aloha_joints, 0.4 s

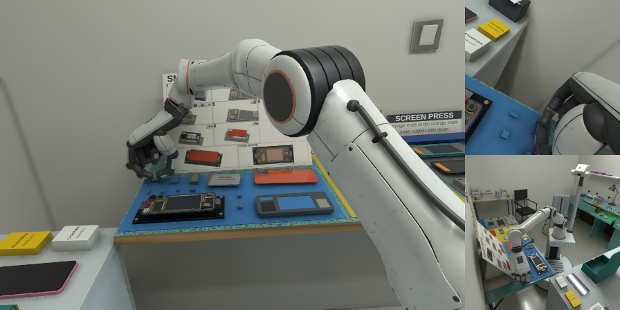R joints 33 47 53 13 75 -88, 754 -309 13, -1 0 -100, 92 39 -1, 0, tips 24 52 155, 26 81 157, 9 61 94, -14 58 84, -30 58 76. Torso joints 421. Camera 199 216 378, 47 -79 -39, -87 -48 -6
[0.579, 0.812, 0.921, 0.224, 1.300, -1.536, 0.00, 0.024, 0.052, 0.155, 0.026, 0.081, 0.157, 0.009, 0.061, 0.094, -0.014, 0.058, 0.084, -0.030, 0.058, 0.076, 0.421]

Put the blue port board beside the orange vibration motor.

[0.577, 0.808, 0.893, 0.204, 1.332, -1.526, 0.00, 0.024, 0.056, 0.153, 0.027, 0.077, 0.155, 0.009, 0.063, 0.092, -0.015, 0.059, 0.082, -0.030, 0.059, 0.075, 0.421]
